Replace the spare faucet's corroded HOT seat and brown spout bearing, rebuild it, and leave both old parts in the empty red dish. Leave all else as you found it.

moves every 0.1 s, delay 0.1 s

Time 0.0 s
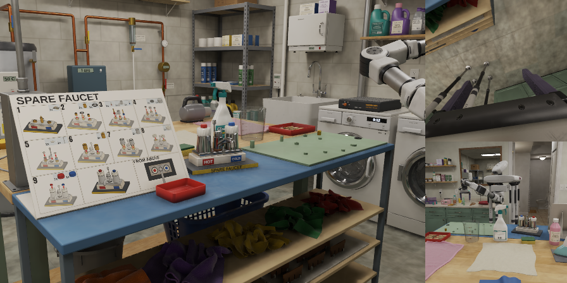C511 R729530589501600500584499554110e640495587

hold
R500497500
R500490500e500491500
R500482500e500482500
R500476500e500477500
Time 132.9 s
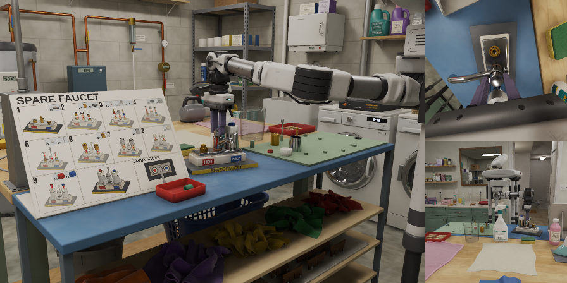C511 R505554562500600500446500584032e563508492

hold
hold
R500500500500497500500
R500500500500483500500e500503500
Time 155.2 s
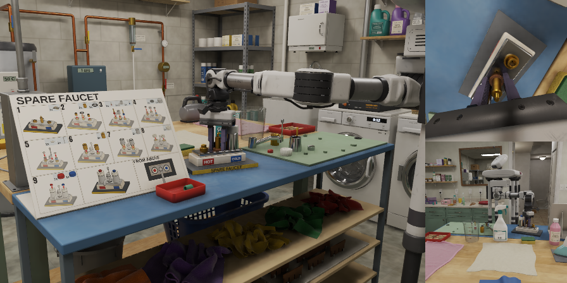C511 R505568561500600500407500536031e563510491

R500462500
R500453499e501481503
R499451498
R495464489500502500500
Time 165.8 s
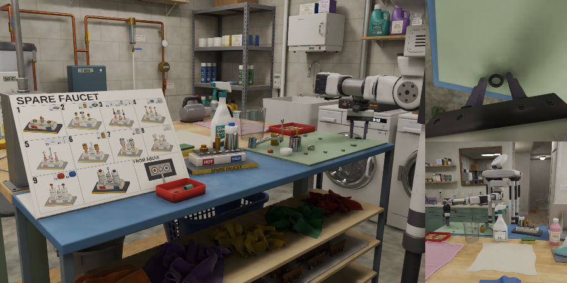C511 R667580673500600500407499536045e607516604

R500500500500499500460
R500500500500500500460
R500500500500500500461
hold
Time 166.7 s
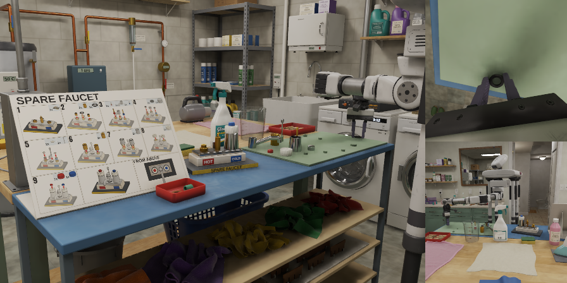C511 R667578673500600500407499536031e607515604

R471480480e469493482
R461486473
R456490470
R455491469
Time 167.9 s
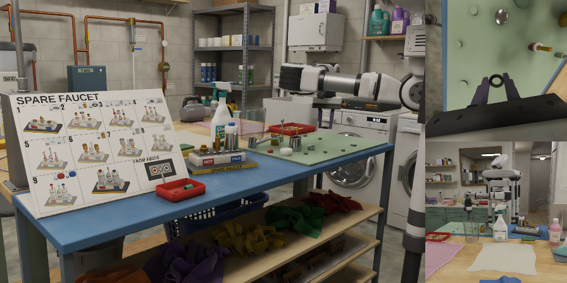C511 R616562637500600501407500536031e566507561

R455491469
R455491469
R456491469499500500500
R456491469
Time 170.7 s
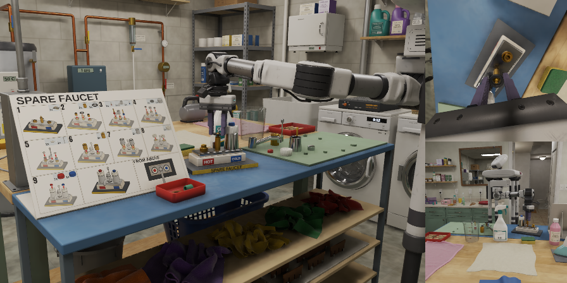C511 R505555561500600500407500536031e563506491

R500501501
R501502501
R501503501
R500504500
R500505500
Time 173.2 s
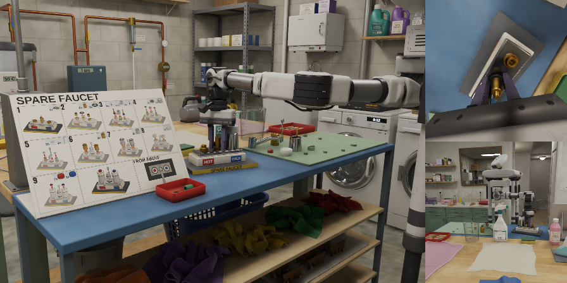C511 R505567561500600500407500536031e563512491

hold
hold
R500501500500500500510
R500501500500500500508
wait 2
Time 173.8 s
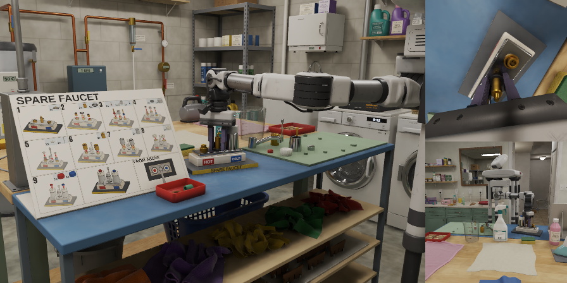C511 R505568561500600500407500536031e563512491

hold
hold
R500497501
R500490501
R500477500
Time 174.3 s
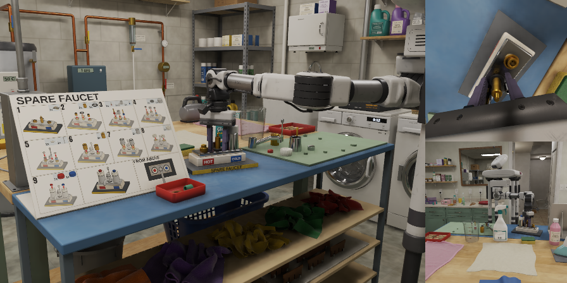C511 R505568561500600500407500536039e563512491

R500462499
R500452500
R501448501
R504456507500497500500
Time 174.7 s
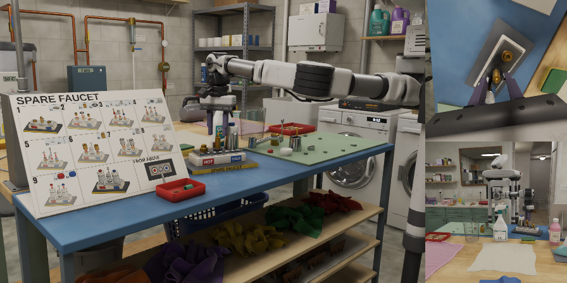C511 R505553561500600500407500536039e563505492

R510472517500491500500
R516487528500486500500e496494515
R520496535500484500500e495499517
R521500537500482500500
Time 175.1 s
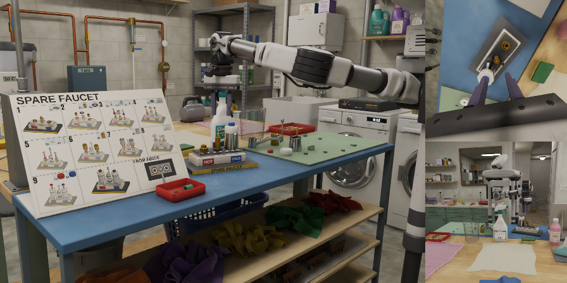C511 R509539568499600500403499524039e563498496

R522501537500481500500
R522501537500481500500
R522501538500482500500
R522501538500482500500
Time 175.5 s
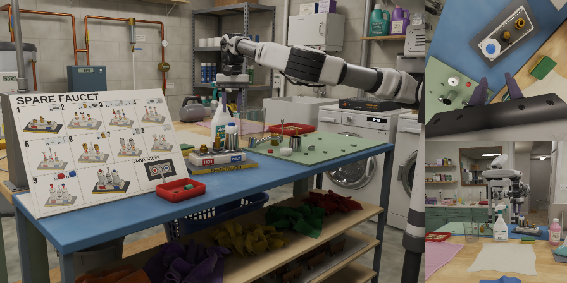C511 R518539584499600500400499497039e561497505

R522501538500482500500
R522501538501481500500
R522501537501481500500
R521505535500482500500
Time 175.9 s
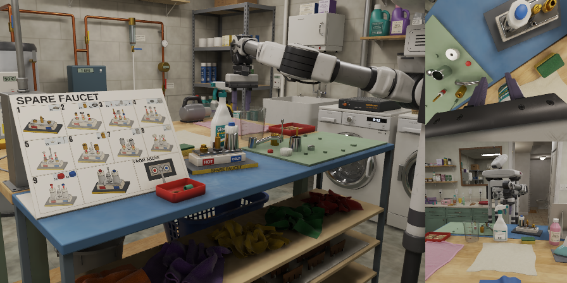C511 R528540601500600500405500469039e559495517

R519512533500484500500
R516523529500486500500
R513536523500489500500
R511544519501491500500
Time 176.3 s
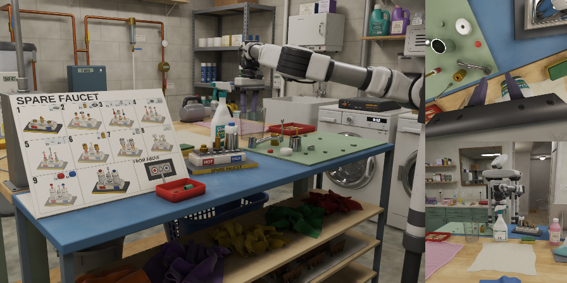C511 R537545615500600499415500447039e559496528

R510545516501493500500
R507538512500494500500
R504526507
R501515503501499500500
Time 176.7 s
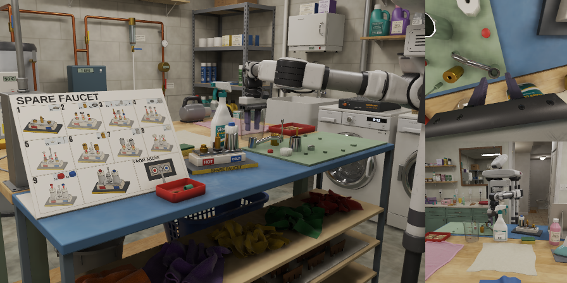C511 R541564622500600499422500437039e558504533

hold
hold
hold
R501505499
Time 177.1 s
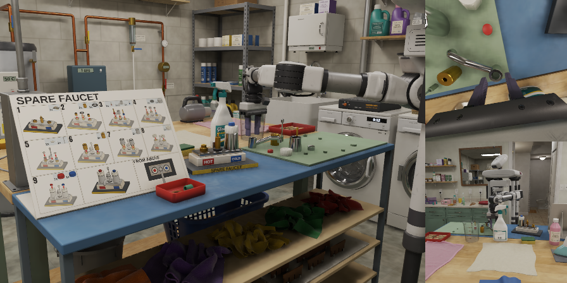C511 R541567623500600500423500436039e558506534

R501510498
R501512498
R500511500
hold
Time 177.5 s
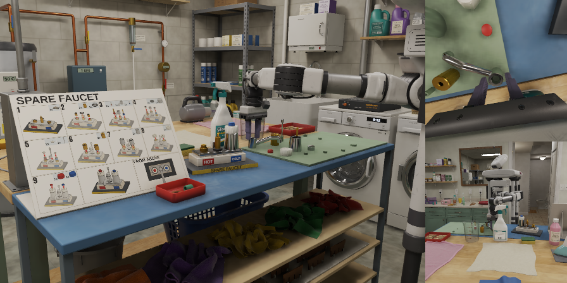C511 R542572623500600500423500436039e558508533

R500502500
hold
hold
R500500500500500500461
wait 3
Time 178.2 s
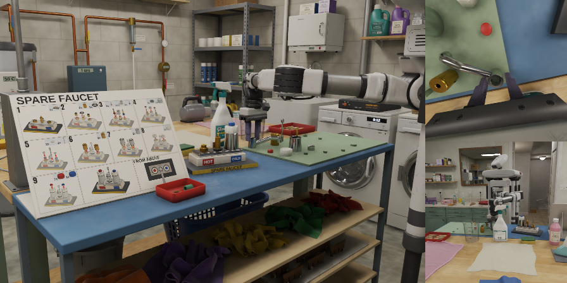C511 R541573623500600500423500436039e558509533

hold
hold
R500499500
R500493500
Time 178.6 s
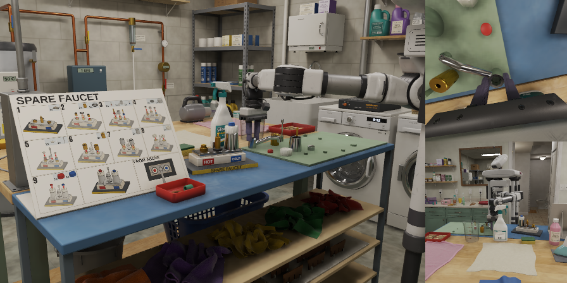C511 R541573623500600500423500436031e558509533

R500483500
R500468500
R499456498
R495453491499504500500e502481495
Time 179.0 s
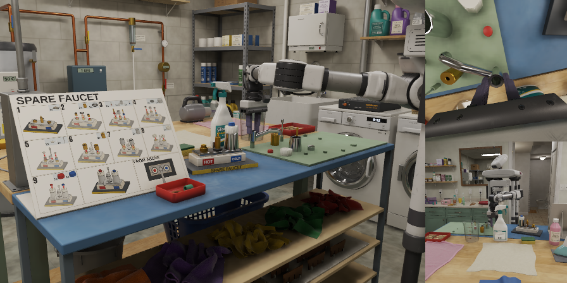C511 R541563623500600500423500436031e558505533

R490456483499509500500
R486462477499512499500
R483467473499513499500
R482478469500515499500
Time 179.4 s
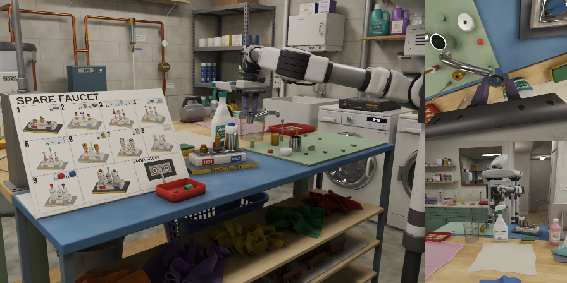C511 R537545615500600499415500448031e559497528

R480488465500517499500
R479493464499518499500
R479494464499519499500
R478494464499519499500
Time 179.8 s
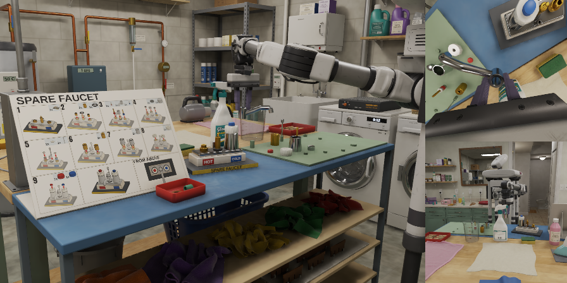C511 R528539600501600499404501472031e559495518

R478494463499518499500
R478494463499518499500
R478495463499518499500e506490480
R479495464500518499500e507488480
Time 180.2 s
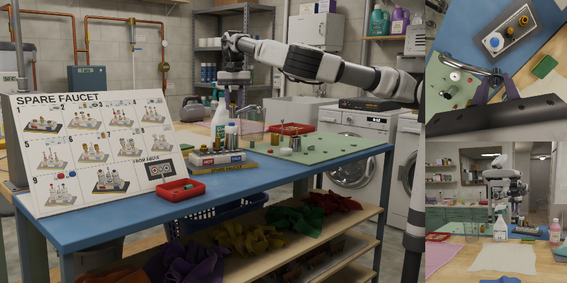C511 R518537584502600498400502500031e560495508

R479494464500518499500
R479498464499518499500
R480505466499517499500
R485518474500513500500
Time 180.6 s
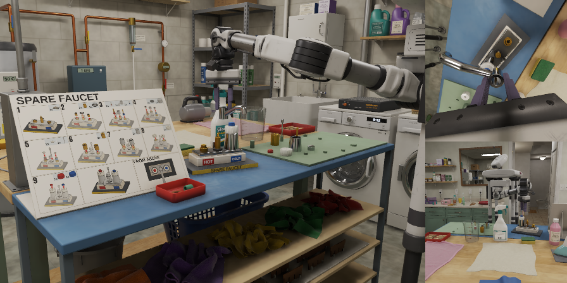C511 R509536568502600497404503527031e563493500

R491528484500508500500
R495528493499504500500
R499520499
R500510500
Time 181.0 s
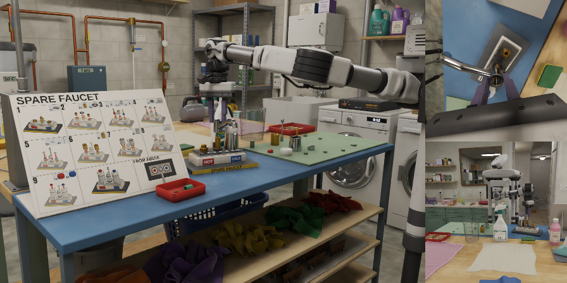C511 R505546562502600496407503537031e563498495

hold
R500499500
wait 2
R501500500
R501501500
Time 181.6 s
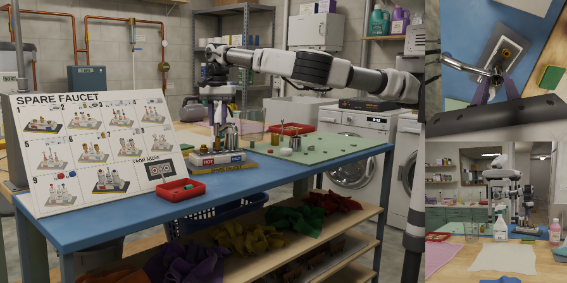C511 R505548562502600496407503537031e563499495

R500503500
R500504500
R500505501
R500505500
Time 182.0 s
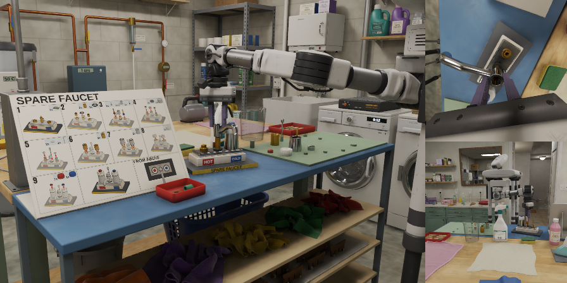C511 R505549562502600496407503537031e563500495

R500505500
R501505500
R501505500
R501505500
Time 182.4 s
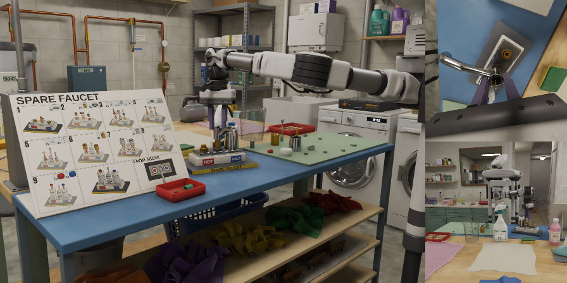C511 R505551562501600496407503537031e563501494

R501505500
R501504500
R501504500
R501505500
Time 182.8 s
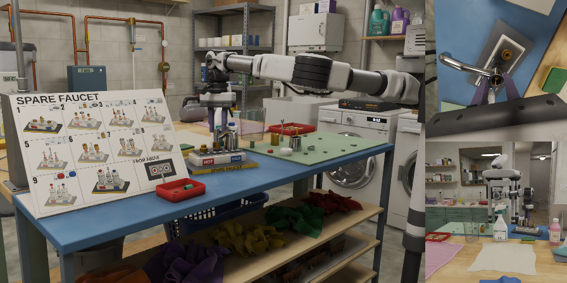C511 R505554562501600496407502537031e562502494

R501505501
R500505501
R501505500
R501504500
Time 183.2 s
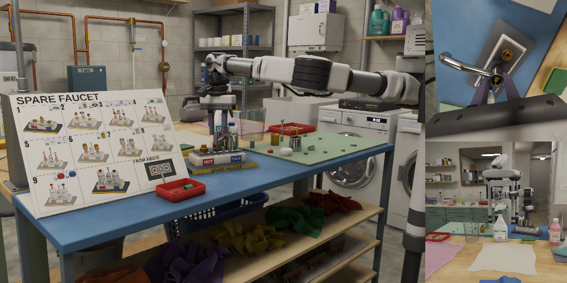C511 R505556562501600496407503537031e562503494

R501504500
R501505500
R501505500
R501505500
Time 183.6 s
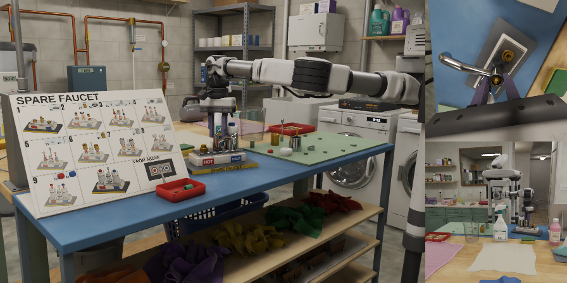C511 R505558562501600496407502537031e562504494

hold
R501501500500500499500
hold
hold
R500500500500500500500
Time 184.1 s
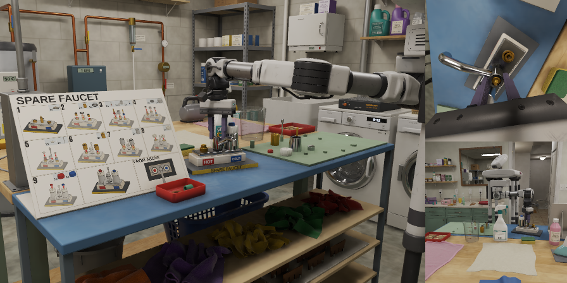C511 R505559562501600496407502537031e562505494

hold
hold
hold
R500500500500500500510
R500500500500500500509
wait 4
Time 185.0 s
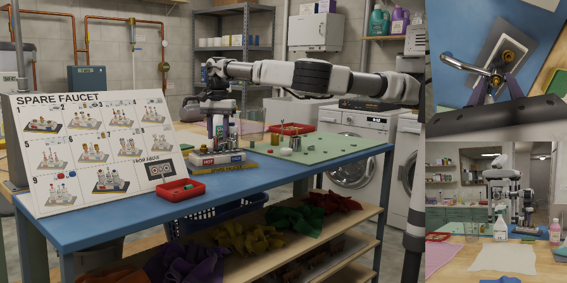C511 R505559562501600496407502537040e562505493

R500497500
R500491500500500499500
R501481501
R501466501
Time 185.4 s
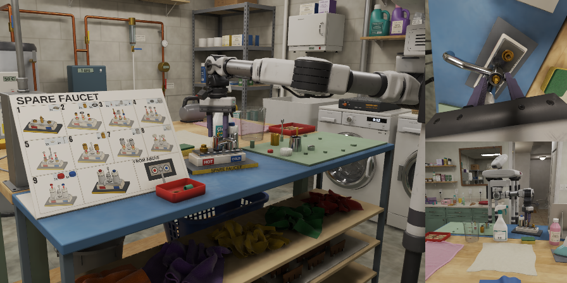C511 R505556562502600496407503537040e562504494

R504459502500501500497
R513466507500503500500
R524481514500506500500
R536498520500509499500
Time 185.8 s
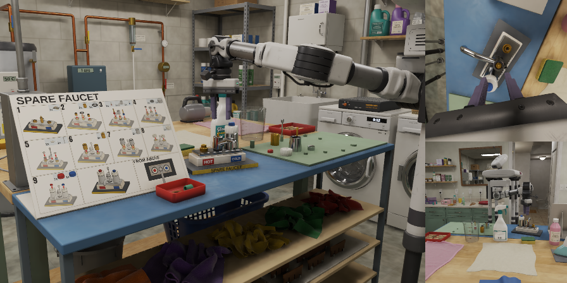C511 R509542564501600497408503540037e563496495

R544508525501510499500
R546513526501510500500
R546513526500511500500
R547513527501511499500
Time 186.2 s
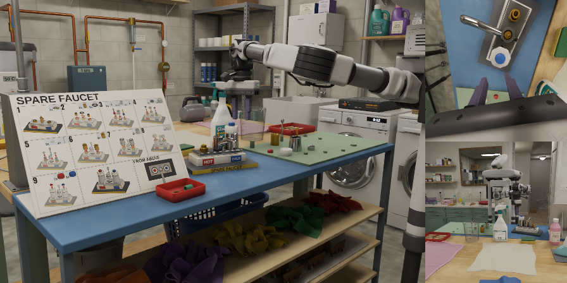C511 R528545575501600497415502553037e564496493

R547513527501511499500
R546513526501511499500
R546513526501511500500
R546513527501511500500
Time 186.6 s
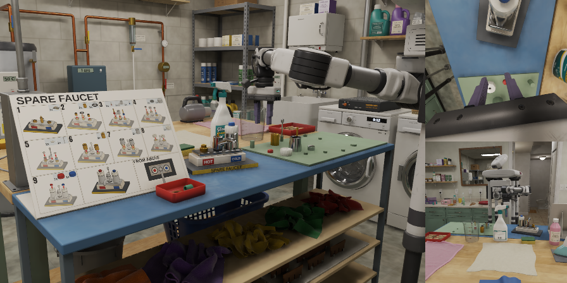C511 R548550587501600498426502567037e562498497

R546513527500510499500
R545512526500510499500
R545512526501511500500
R546513526501511500500
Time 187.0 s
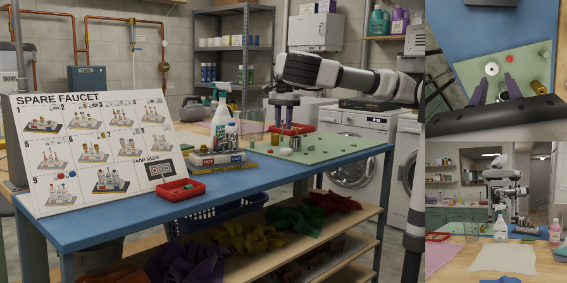C511 R568556598500600498437502578037e559500507

R546513526501511500500e496508536
R546513527501511500500
R543516525501510500500
R536523521501508499500
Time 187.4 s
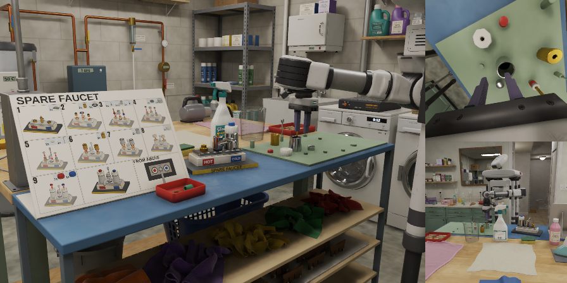C511 R589562610500600499451500587037e558502522

R526527515501506499500
R515523508
R506514503500502500500
R501506501
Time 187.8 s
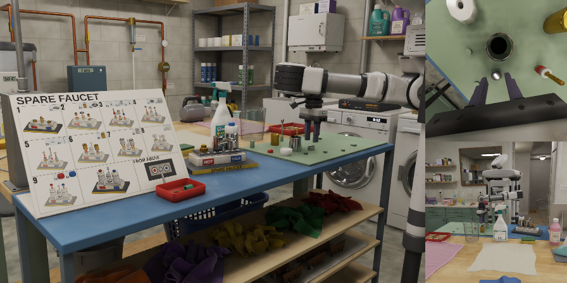C511 R598572615500600500458500591037e558507534

hold
R500500500
hold
R500502500
R500508499
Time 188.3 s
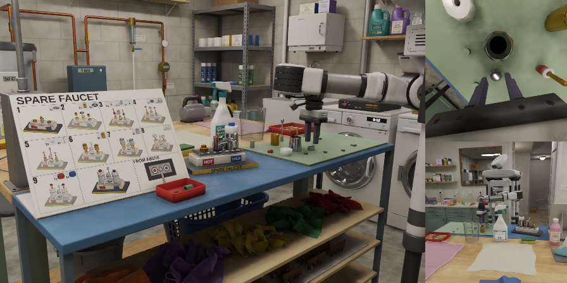C511 R599573615500600500458500591037e558508534

R501512499
R501513499
R500511500
R500506500
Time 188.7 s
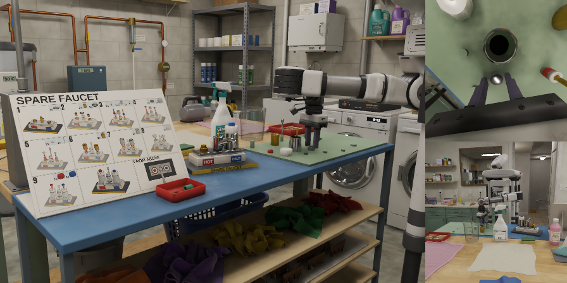C511 R599578615500600500458500591037e558510534

hold
R500500500
hold
R500500500500500500463
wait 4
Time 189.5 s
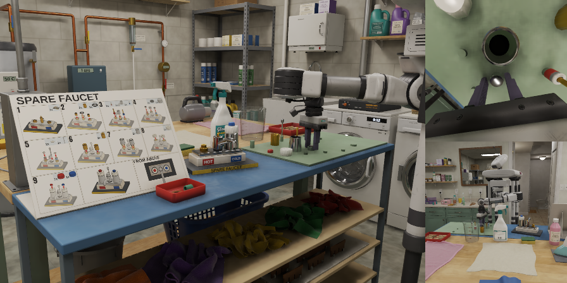C511 R599579615500600500458500591037e558511534

hold
R500498500
R499492500500499500500
R497482499500496500500
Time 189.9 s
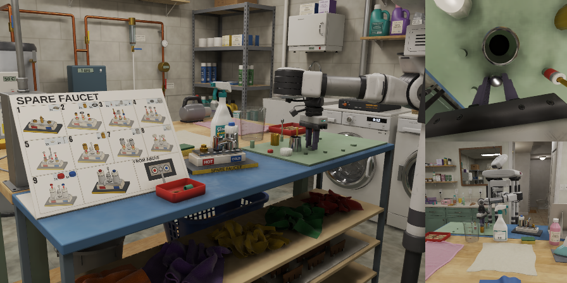C511 R599579615500600500458500591027e558511534

R493470496500490500500
R486464492500481500500
R478466487500470500500
R471473483500460500500e500487470
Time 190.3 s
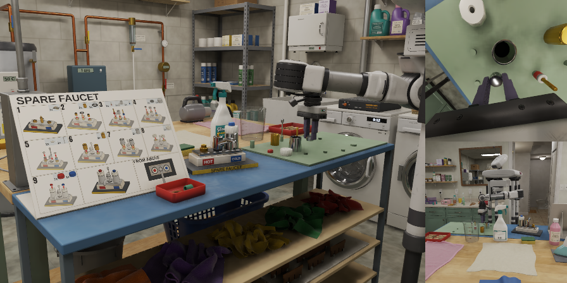C511 R595567613500600500444500583027e558504530

R466482480500453500500
R463488479500450501500
R462490479500448501500
R463490479500448500500
